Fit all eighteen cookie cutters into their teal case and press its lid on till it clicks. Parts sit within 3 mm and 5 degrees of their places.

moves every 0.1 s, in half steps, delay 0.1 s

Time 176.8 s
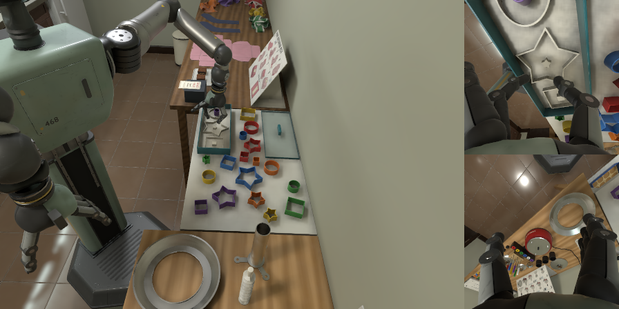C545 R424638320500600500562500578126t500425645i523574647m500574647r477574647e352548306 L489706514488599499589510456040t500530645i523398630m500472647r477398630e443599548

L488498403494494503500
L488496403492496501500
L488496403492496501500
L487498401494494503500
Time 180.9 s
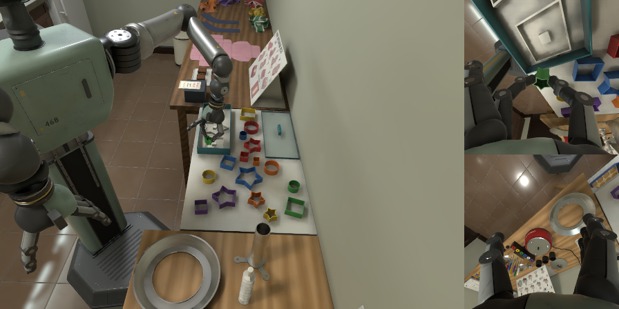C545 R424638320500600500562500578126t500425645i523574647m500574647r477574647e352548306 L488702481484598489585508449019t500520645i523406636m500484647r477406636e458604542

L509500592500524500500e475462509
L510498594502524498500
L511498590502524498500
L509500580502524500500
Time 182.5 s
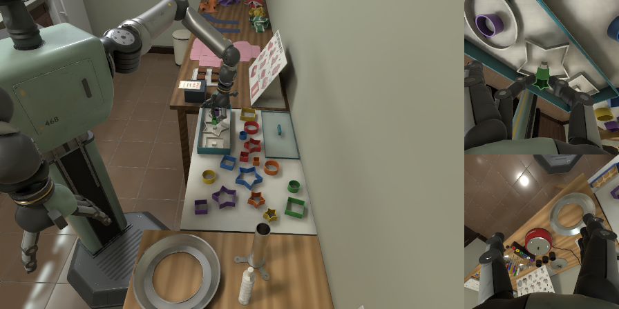C545 R424638320500600500562500578126t500425645i523574647m500574647r477574647e352548306 L493707519480598498558510419019t500520645i523406636m500484647r477406636e452595545

L496528501
L498526500
L498520500e509516496
L498510498e504510499
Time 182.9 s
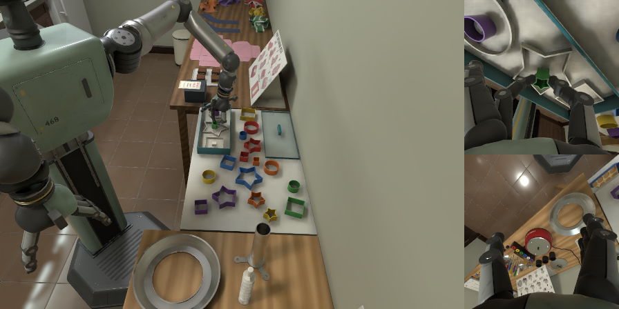C545 R424638320500600500562500578126t500425645i523574647m500574647r477574647e352548306 L493714519480598498558510419019t500520645i523406636m500484647r477406636e455596544

hold
L496498501500500500500
hold
Li500501500m500502499r500501500
L498500498t500499500m500501500
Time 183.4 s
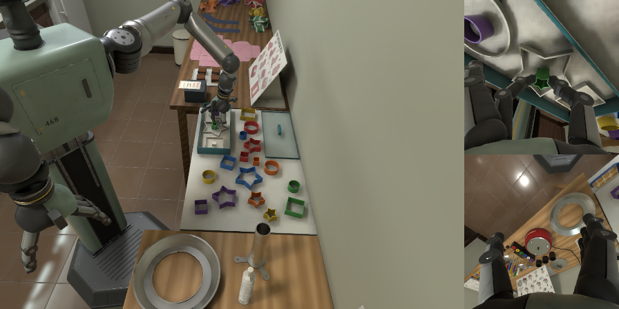C545 R424638320500600500562500578126t500425645i523574647m500574647r477574647e352548306 L493715519480598498558510419019t500520645i523406636m500484647r477406636e455597544

L498502498t500501500i500499500m500499500r500499500
hold
Lt500502500m500499500
L498498500m500499500
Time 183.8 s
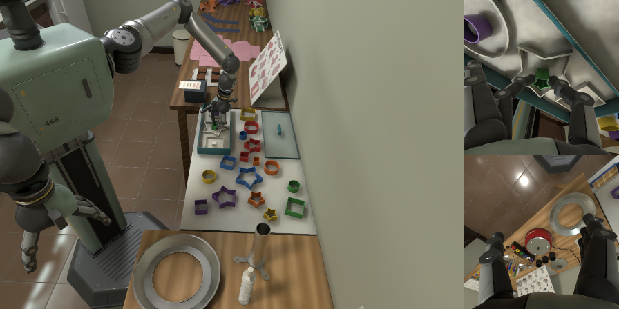C545 R424638320500600500562500578126t500425645i523574647m500574647r477574647e352548306 L493715519480598498558510419021t500521645i523405636m500482647r477405636e455598544

Lt500503500i500499499m500497500r500499499
L498496500t500507500i500496497m500492500r500496497
L498492500t500510500i500493494m500490500r500493494
L498470500t500511500i500493494m500488500r500493494
L499450496500498500500i500496497r500496497
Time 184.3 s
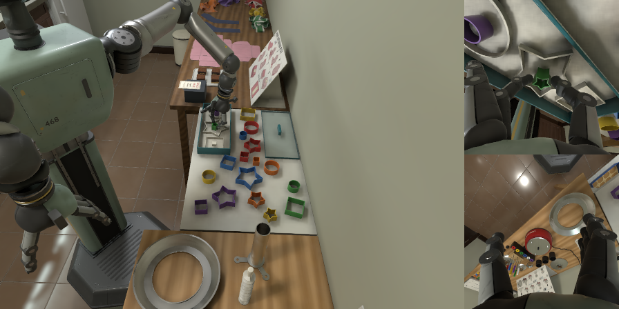C545 R424638320500600500562500578126t500425645i523574647m500574647r477574647e352548306 L493715519480598498558510419033t500526645i523404635m500476647r477404635e455597544

L503458483500494500500t500504500i500496496r500496496
L512478465502490498500t500502500
L527494436502488498500i500497497r500497497
L538498411502486498500
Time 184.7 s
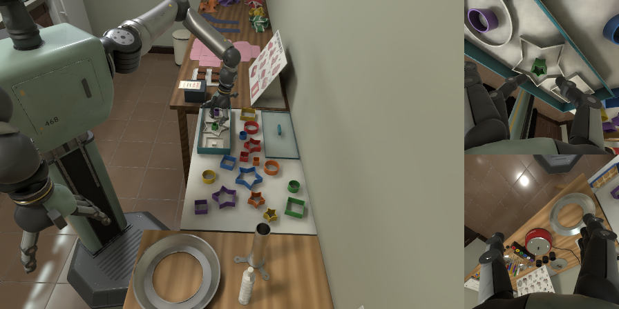C545 R423638320500600500562500578126t500425645i523574647m500574647r477574647e352548306 L494707516481598497561510421048t500533645i523400631m500468647r477400631e453596544

L543498402504486497500i500498499r500498499
L542496400504486497500
L542496400502486498500
L541496403501488496500
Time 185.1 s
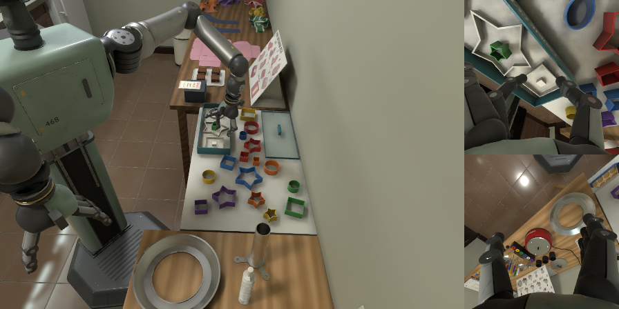C545 R424638320499600500562500578126t500425645i523574647m500574647r477574647e352548306 L504707495483599497569510429048t500534645i523397629m500468647r477397629e466601538

L541498405503488495500
L543498404504486497500
L543498404504486497500
L543496402504488497500e564520427
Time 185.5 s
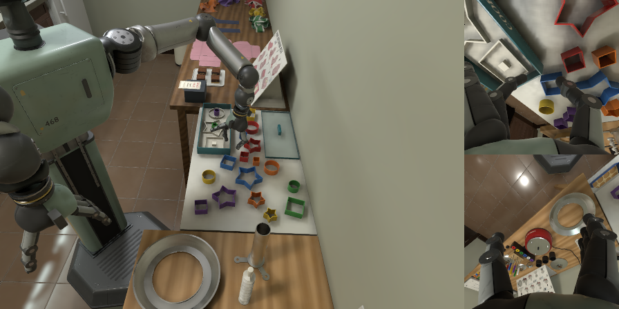C545 R424638320500600500562500578126t500425645i523574647m500574647r477574647e352548306 L514707474486599498576509436048t500534645i523397629m500468647r477397629e480608527

L541496403504488497500
L543496402503488495500
L539498405504488497500e552506411
L543498402504486497500e551488401
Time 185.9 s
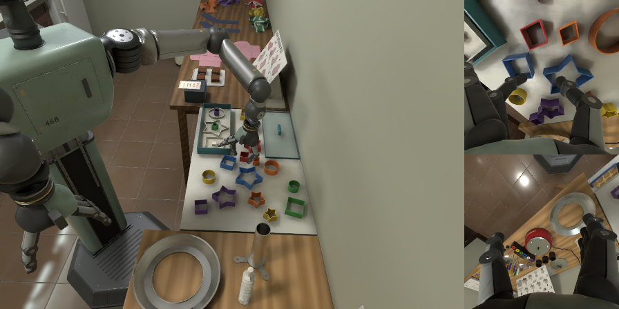C545 R424638320500600500562500578126t500425645i523574647m500574647r477574647e352548306 L524707452488599499582509444048t500534645i523397629m500468647r477397629e493613510

L543496402503486495500e547480395
L541498405504488497500e540474389
L543496402504488497500e532472380
L545494404503486495500e523486382
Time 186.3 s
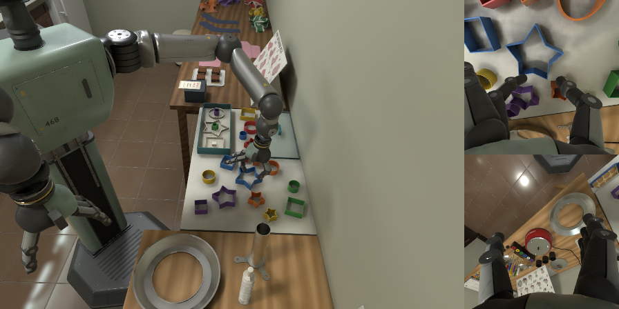C545 R424638320500600500562500578126t500425645i523574647m500574647r477574647e352548306 L534707431490599500588509453048t500534645i523397629m500468647r477397629e503609487

L543496404503486495500e510498380
L541498405504488497500
L535498416504488497500
L529502429504488497500e482508385
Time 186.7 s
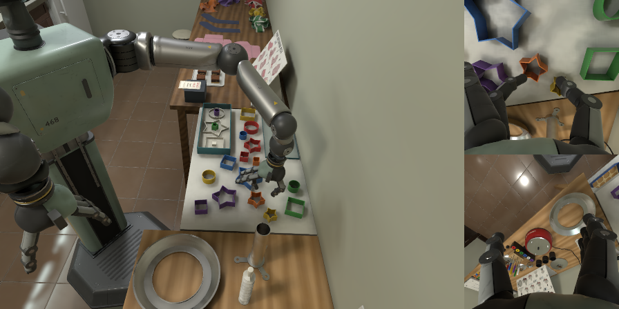C545 R424638320500600500562500578126t500425645i523574647m500574647r477574647e352548306 L544707409491600502592509462048t500534645i523397629m500468647r477397629e506607460

L521512451504486497500e480512406
L514520467501488496500e483522432
L504518487
L500504498500498498500
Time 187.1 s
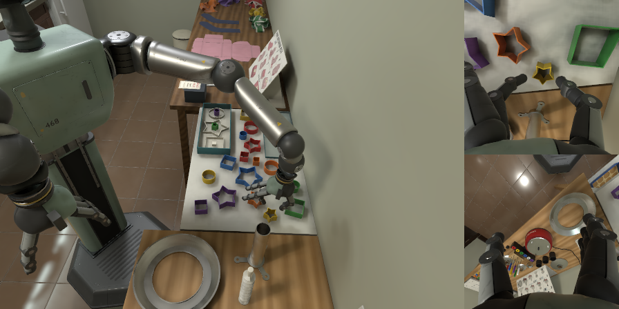C545 R423638320500600500562500578126t500425645i523574647m500574647r477574647e351548306 L549710397492600504596508472048t500534645i523397629m500468647r477397629e503610441

L499500504
hold
hold
hold
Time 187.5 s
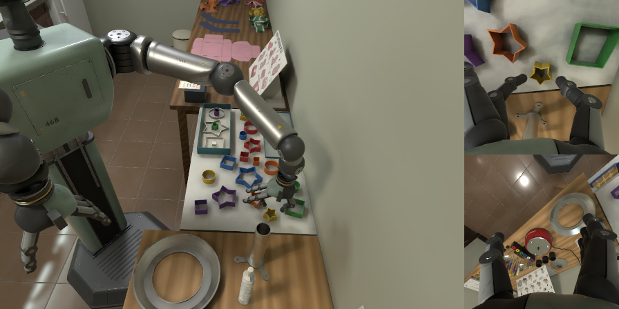C545 R423638320500600500562500578126t500425645i523574647m500574647r477574647e352548306 L550711397493600504596508473048t500534645i523397629m500468647r477397629e503611440

hold
L497498505
L495498505
hold
hold
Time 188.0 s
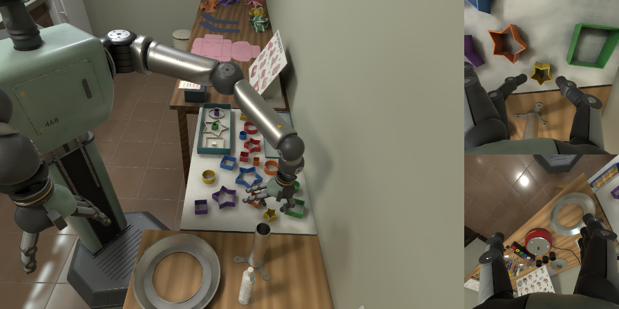C545 R423638320500600500562500578126t500425645i523574647m500574647r477574647e352548306 L549711397493600504596508473048t500534645i523397629m500468647r477397629e503610440

hold
L494512503498498500500t500496500m500504500
L493528503t500495500m500506500
L494534503498498500500t500495500
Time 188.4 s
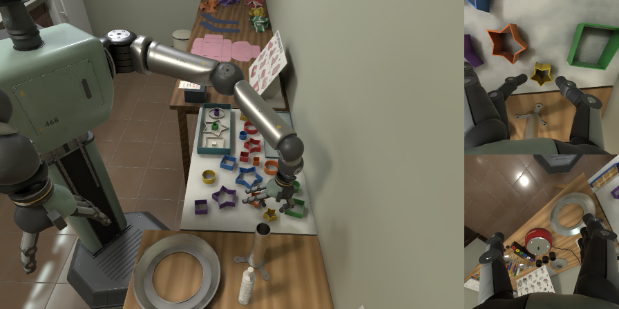C545 R423638320500600500562500578126t500425645i523574647m500574647r477574647e352548306 L549713397493600503596508473046t500533645i523397629m500469647r477397629e503611441

L496532501t500495500m500506500
L496518501t500495500m500506500
Lt500495500m500506500
Lt500495500m500506500
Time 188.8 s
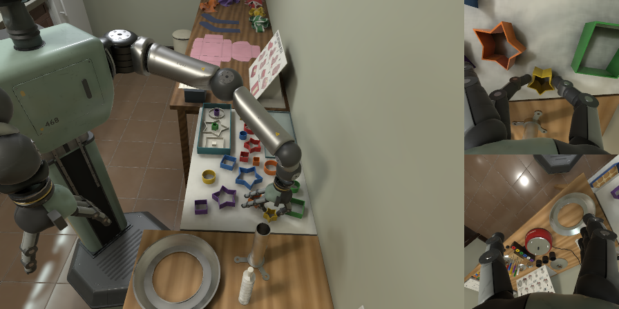C545 R424638320500600500562500578126t500425645i523574647m500574647r477574647e352548306 L549718397493600502596508474033t500527645i523397629m500476647r477397629e502615440

Lt500495500m500506500
Lt500499500m500502500
Lt500497499i500502502m500505498r500502502
Li500504503r500504503
L496494501t500495499i500504504m500506498r500504504
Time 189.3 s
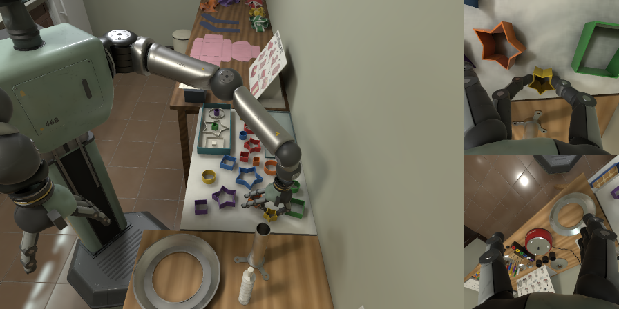C545 R423638320500600500562500578126t500425645i523574647m500574647r477574647e352548306 L549718397493600502596508474028t500525645i523397629m500479647r477397629e502615440

L496470503i500504503r500504503
L497442505i500505504r500505504
L494426511500498500500
L490428522500494500500t500496499i500504503r500504503
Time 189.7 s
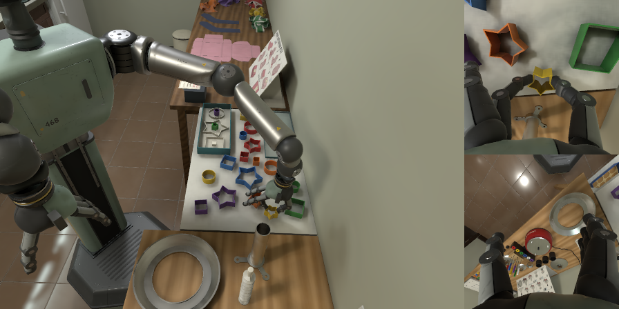C545 R424638320500600500562500578126t500425645i523574647m500574647r477574647e352548306 L549712397493600502596507474027t500524645i523403634m500479647r477403634e503611443

L481454550500492500500e515464568
L470484579500490500500e511472592
Re506502497 L464498592500488502500e505484601
L464500592500488502500
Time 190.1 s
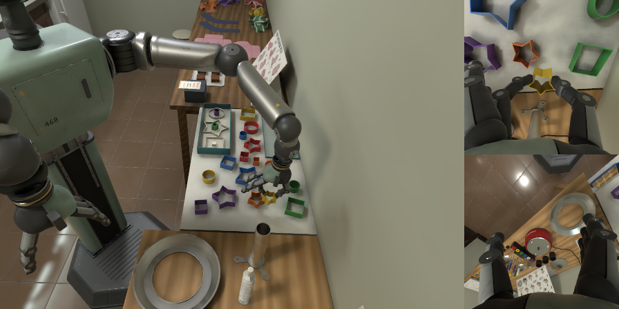C545 R423638320500600500562500578126t500425645i523574647m500574647r477574647e352547305 L545702407494600502598507480027t500524645i523406636m500479647r477406636e506603459

L463502595500488502500
L464494590500490500500
L460498591500490500500
L458498591500488500500
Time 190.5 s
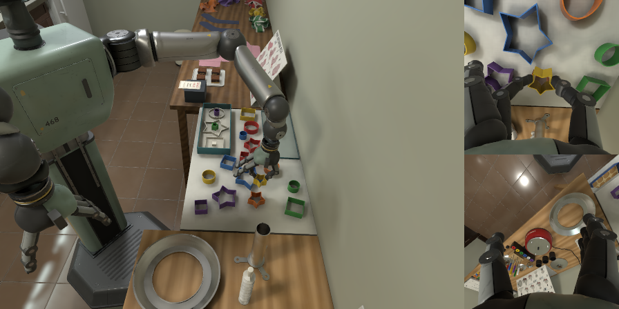C545 R424638320500600500562500578126t500425645i523574647m500574647r477574647e352548306 L538702427493600501599507488027t500524645i523406636m500479647r477406636e505602482

L458498591500488502500
L458498589500490502500
L457498587500490500500
L456498590500488500500
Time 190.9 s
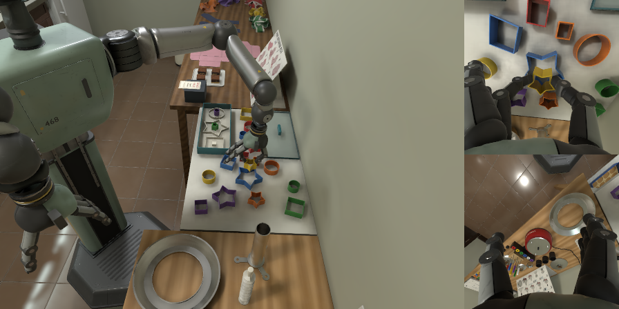C545 R424638320500600500562500578126t500425645i523574647m500574647r477574647e352548306 L529702448493600500600507496027t500524645i523406636m500479647r477406636e497603504

L454498590500488500500
L454500590500490500500
L452498590500490502500
L452498588500490502500
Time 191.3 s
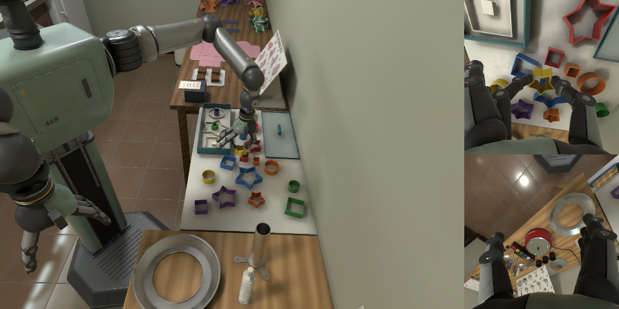C545 R424638320500600500562500578126t500425645i523574647m500574647r477574647e352548306 L520702468493600500600507505027t500524645i523406636m500479647r477406636e484606523

L450498589500490500500
L448500589500488500500
L446500590500488500500e419498554
L446500592502488500500e417478546
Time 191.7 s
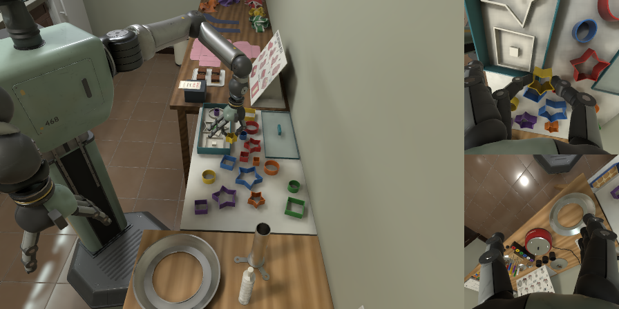C545 R424638320500600500562500578126t500425645i523574647m500574647r477574647e352548305 L509702488493600499599507513027t500524645i523406636m500479647r477406636e467608538

L446498590502490500500e421458535
L445498588500490500500e426446528
L450498579500490500500e433452521
L458500567500488500500e444466515
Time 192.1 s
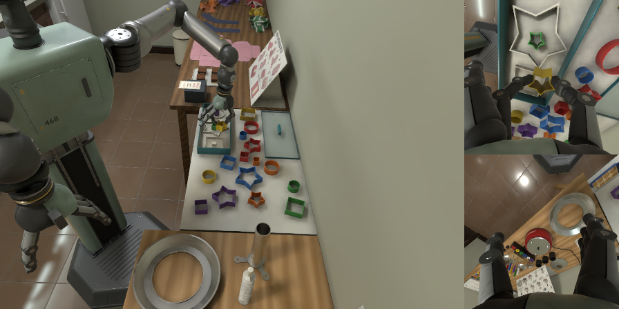C545 R424638320500600500562500578126t500425645i523574647m500574647r477574647e352548305 L497702508493600499597507521027t500524645i523406636m500479647r477406636e449600547

L470510546500488500500e465486509
L479518530500490500500
L488514514500494500500
hold
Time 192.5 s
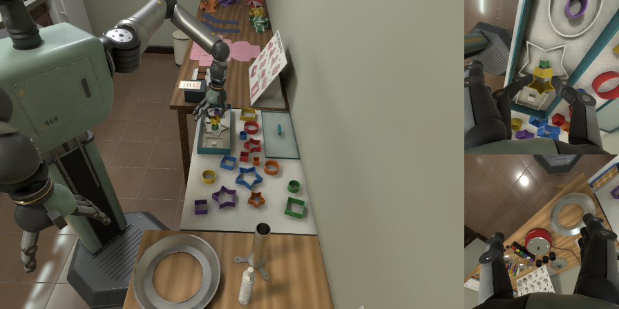C545 R423638320500600500562500578126t500425645i523574647m500574647r477574647e352548306 L491704519493600498595507529027t500524645i523406636m500479647r477406636e440595549

L498498498
hold
hold
hold
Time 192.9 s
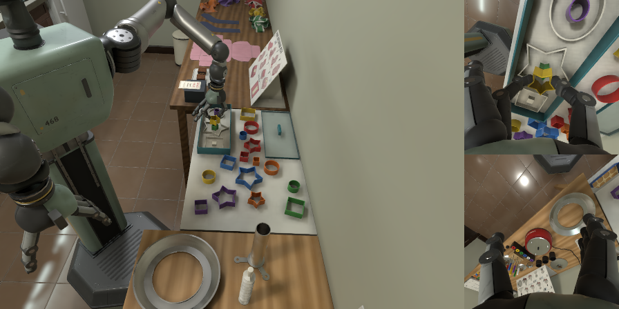C545 R424638320500600500562500578126t500425645i523574647m500574647r477574647e352548306 L490705520493600498595507530027t500524645i523406636m500479647r477406636e439595549

L498498498
L499498496
hold
hold
hold
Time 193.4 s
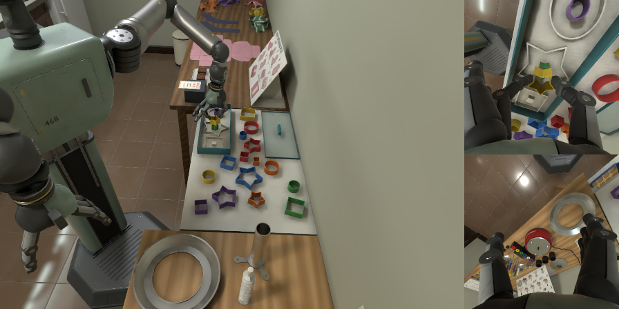C545 R424638320500600500562500578126t500425645i523574647m500574647r477574647e352548306 L491705519493600498595507530027t500524645i523406636m500479647r477406636e440595549

L498500502502500500500
L499504504
L498512502
L498520500
L498526498
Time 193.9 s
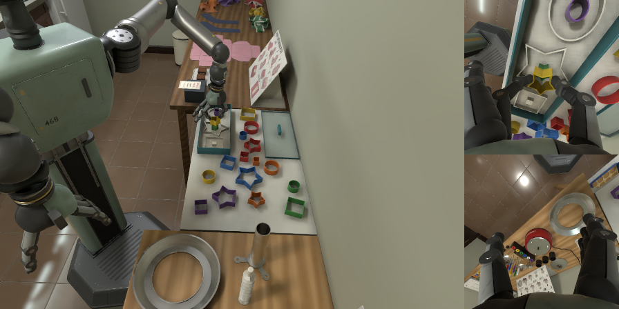C545 R424638320500600500562500578126t500425645i523574647m500574647r477574647e352548306 L491707520493600499595507530027t500524645i523406636m500479647r477406636e441596549

L496530499
L496526501
L498520500
hold
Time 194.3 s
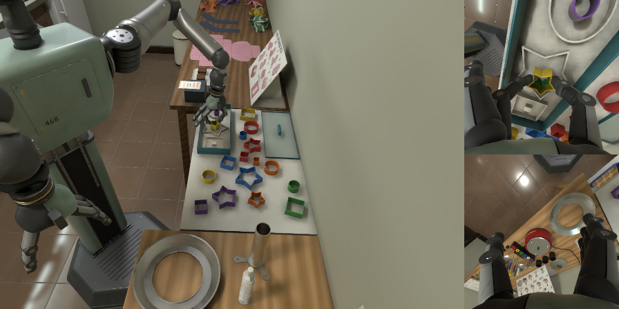C545 R424638320500600500562500578126t500425645i523574647m500574647r477574647e352548306 L491713520493600499595507530027t500524645i523406636m500479647r477406636e444597548

hold
L496498501
hold
hold
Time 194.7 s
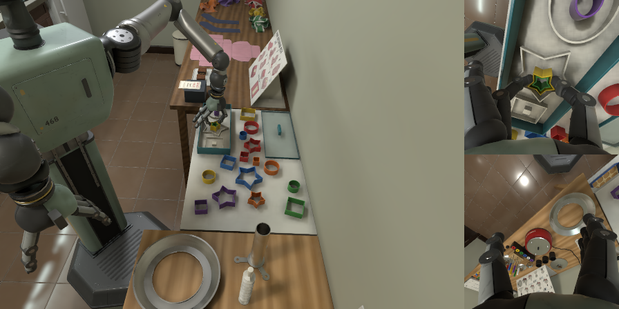C545 R424638320500600500562500578126t500425645i523574647m500574647r477574647e352548306 L491715520493600499595507530027t500524645i523406636m500479647r477406636e444597548

hold
L498500500t500498499m500503499
L498502500502498498500t500499500m500501500
Lt500501500m500499500
L498498498500500500500t500501500
Lt500502500m500499500
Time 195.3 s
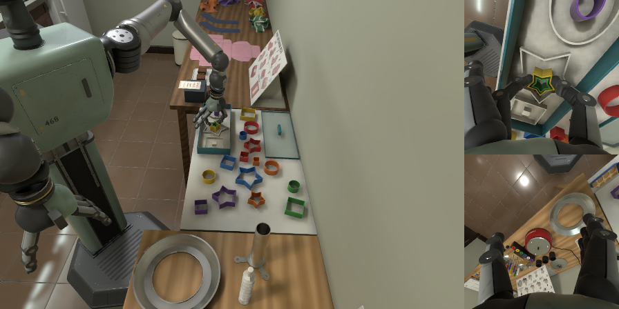C545 R424638320500600500562500578126t500425645i523574647m500574647r477574647e352548306 L491715520494600500595506531029t500524645i523406636m500478647r477406636e444597548

Lt500502500m500499500
L498496500t500505500i500499500m500495500r500499500
L498492500t500508500i500495497m500492500r500495497
L498470500t500510500i500494495m500489500r500494495e483500505
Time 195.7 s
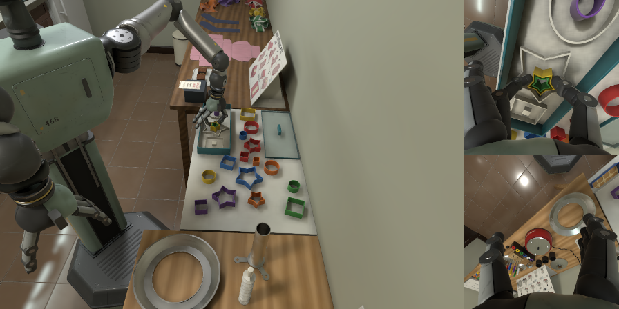C545 R424638320500600500562500578126t500425645i523574647m500574647r477574647e352548306 L491715520493600500595506531033t500527645i523406636m500477647r477406636e445597548

L500450500t500509499i500494495m500490499r500494495
L513458493500502500500t500506499
L532476486
L561490476500504500500t500501500i500497497m500499500r500497497
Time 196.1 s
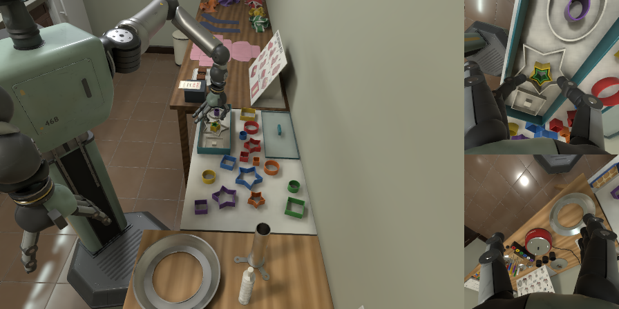C545 R423638320500600500562500578126t500425645i523574647m500574647r477574647e352548306 L492707520494600500595506530053t500536645i523401632m500466647r477401632e442596548

L584498468500504500500i500498498r500498498
L593500464500504500500r500498498
L591498465i500497497r500496497
L579496467500502498500
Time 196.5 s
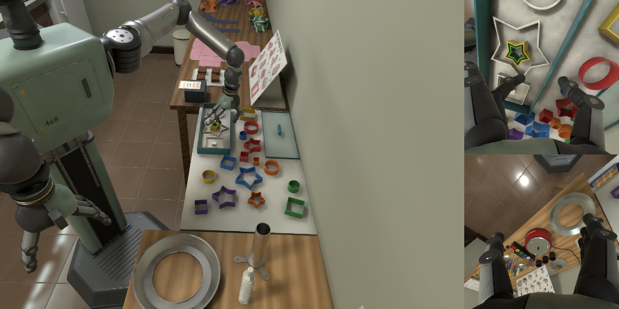C545 R424638320500600500562500578126t500425645i523574647m500574647r477574647e352548306 L509707513493600499596507528055t500537645i523400632m500464646r477400632e457600543

L566498473500504498500r500498498
L547510481i500496496
L528522489502504500500i500497497
L513516495
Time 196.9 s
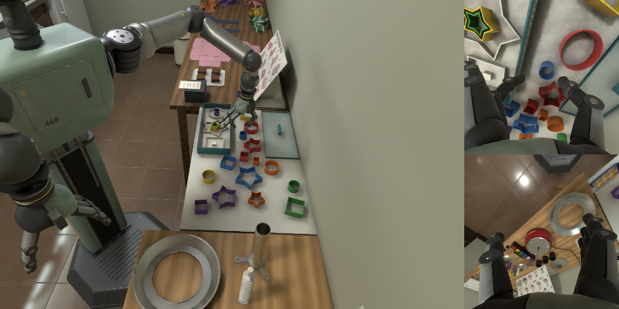C545 R424638320500600500562500578126t500425645i523574647m500574647r477574647e352548306 L524708507493600499596507526055t500537645i523400632m500464646r477397629e469604536

hold
Li500497498
hold
Li500497497
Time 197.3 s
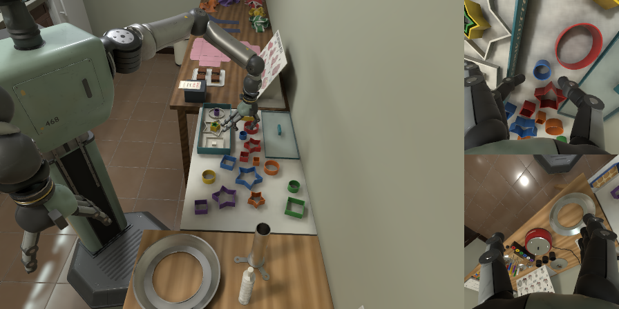C545 R424638320500600500562500578126t500425645i523574647m500574647r477574647e352548306 L526710507493600500597507525055t500537645i523400632m500464646r477397629e472605534

hold
L498506498t500497500i500499499m500503500
L497520496t500495500m500505500
L498530498
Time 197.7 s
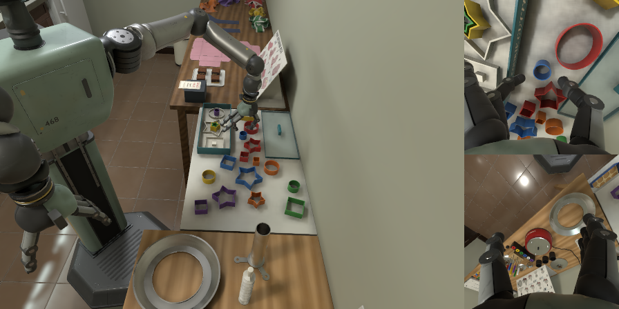C545 R424638320500600500562500578126t500425645i523574647m500574647r477574647e352548306 L526711507493600500597507525055t500537645i523397629m500465646r477397629e472605534

L498534498498498498500t500495500m500505500
L496526499t500495500m500505500
L496510501500500500500t500495500m500505500
Lt500495500m500505500
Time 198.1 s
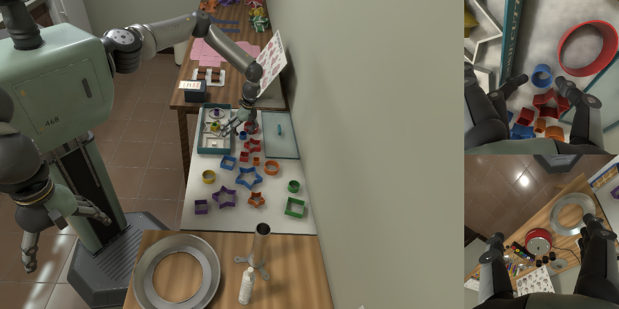C545 R424638320500600500562500578126t500425645i523574647m500574647r477574647e352548306 L526718506494600499596506525044t500532645i523397629m500471647r477397629e474606533

Lt500495500m500505500
Lt500495500m500505500
Lt500499500m500501500
Lt500498499i500503503m500504499r500503503
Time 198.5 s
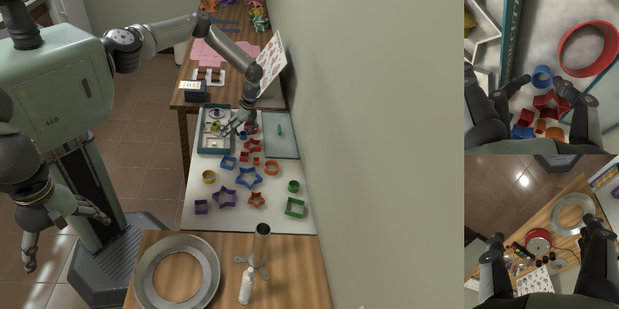C545 R424638320500600500562500578126t500425645i523574647m500574647r477574647e352548306 L526718506493600499597507525035t500527645i523397629m500475647r477397629e474606532

Li500505505r500505505
L498482498t500496499i500506505m500506499
L498454498i500503503
L494432503i500502501m500505499
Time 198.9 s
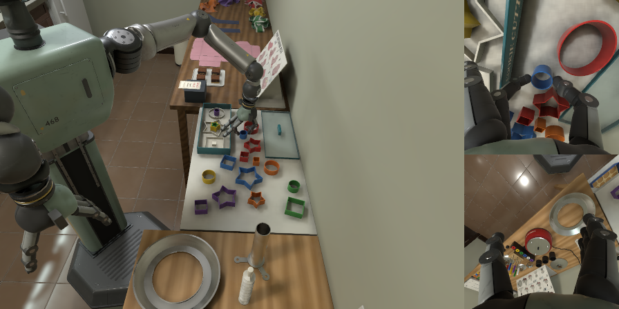C545 R424638320500600500562500578126t500425645i523574647m500574647r477574647e352548306 L526715506493600499597507525034t500527645i523402633m500475647r477402633e474606533

L490424510i500502502r500501501e473492521
L477440527e464492527
L455470551i500503502e449488534
L442492568i500500499
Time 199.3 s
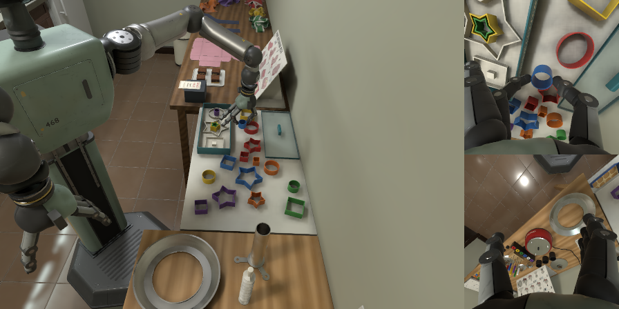C545 R424638320500600500562500578126t500425645i523574647m500574647r477574647e352549306 L523702510494600499597506525034t500527645i523404635m500475647r477402634e467603538

L438502571
L438500569e442466525
L438498571e443466521
L440498568
